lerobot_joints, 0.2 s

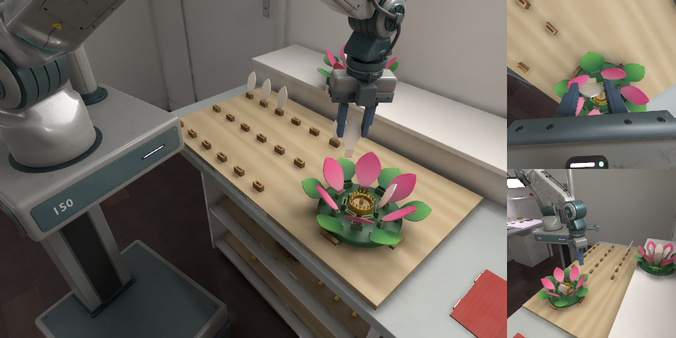R joints -17 51 42 85 -38 59 -58, 492 391 174, 0 -2 -100, 80 60 -1, 38. Torso joints 572. Base. Camera 689 -186 549, -48 61 -63, 79 61 -2
{"j1.pos": -16.7, "j2.pos": 51.4, "j3.pos": 41.7, "j4.pos": 85.2, "j5.pos": -38.4, "j6.pos": 59.2, "j7.pos": -58.2, "grip.pos": 34, "t1.pos": 572.5, "forward.pos": 0.0, "left.pos": 0.0, "turn_left.pos": 0.0}

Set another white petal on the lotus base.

{"j1.pos": -12.8, "j2.pos": 54.2, "j3.pos": 42.3, "j4.pos": 84.0, "j5.pos": -40.8, "j6.pos": 58.3, "j7.pos": -68.7, "grip.pos": 32, "t1.pos": 572.4, "forward.pos": 0.2, "left.pos": 0.1, "turn_left.pos": 0.0}
